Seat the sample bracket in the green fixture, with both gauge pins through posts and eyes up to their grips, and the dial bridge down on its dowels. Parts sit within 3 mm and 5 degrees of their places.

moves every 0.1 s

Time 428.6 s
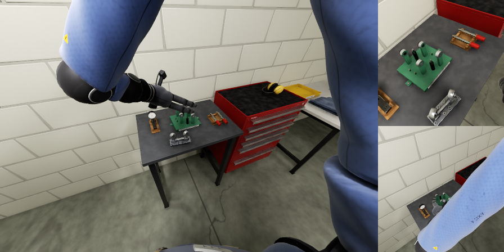C542 R484570376538555574583515447152t500408677i515590678m485590678e521442316

R499499499t500501500i500499500m500499500
R500500499500500501500t500509500i500491500m500491500e503499500
R501502499499499503500t500512500i500488500m500488500e508496497
R504505500498498507500t500511499i500489499m500489499e517492496
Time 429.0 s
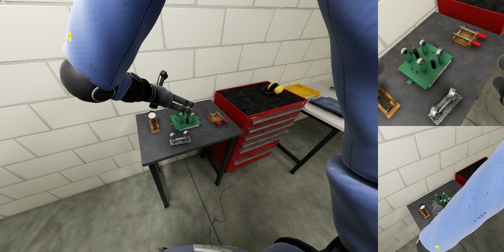C542 R485571376535557574583517447138t500419677i515579679m485579679e523441315

R506508501497498511500t500508499i500490499m500490499e534496509
R508512503496497514500t500506500i500489500m500489500e553505525
R511516505494497516500t500506500i500488500m500488500
R511518506493497516500t500506500i500488500m500488500
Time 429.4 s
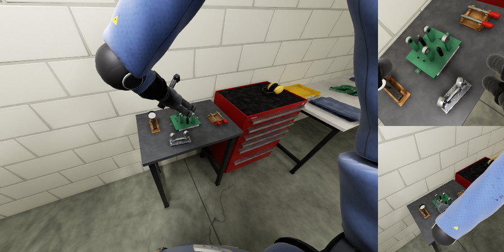C542 R488578378520568571580530449115t500427677i515565678m485565678e541442322

R509519504493498515500t500507500i500488500m500488500
R507520503491499514500t500508500i500488500m500488500
R507523504489499514500t500509500i500488500m500488500
R508527506487500513500t500509500i500488500m500488500e567532526
